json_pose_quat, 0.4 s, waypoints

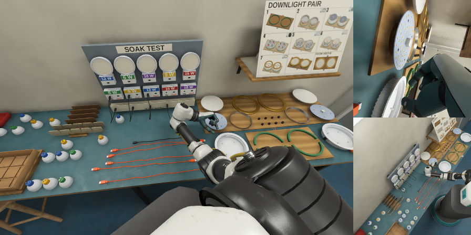R 303 -487 70, -81 -18 -56, 22 -98 0, 13, tips 15 27 124, 15 66 126, 7 43 74, -10 40 66, -21 39 59. Base. Head -36 50. Camera 54 -50 717, 52 -38 -77, -59 -81 0
{"arm": {"position": [0.303, -0.487, 0.070], "rotation": [0.053, 0.877, 0.098, -0.468], "gripper": 0.013, "thumb": [0.015, 0.027, 0.124], "index": [0.015, 0.066, 0.126], "middle": [0.007, 0.043, 0.074], "ring": [-0.010, 0.040, 0.066], "little": [-0.021, 0.039, 0.059]}, "base": [0.000, 0.000, 0.000], "head": [-0.629, 0.868]}

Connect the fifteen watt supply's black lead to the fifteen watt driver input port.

{"arm": {"position": [0.300, -0.491, 0.068], "rotation": [0.053, 0.877, 0.099, -0.468], "gripper": 0.012, "thumb": [0.015, 0.028, 0.125], "index": [0.015, 0.067, 0.126], "middle": [0.006, 0.044, 0.074]}, "base": [0.004, 0.016, 0.000]}
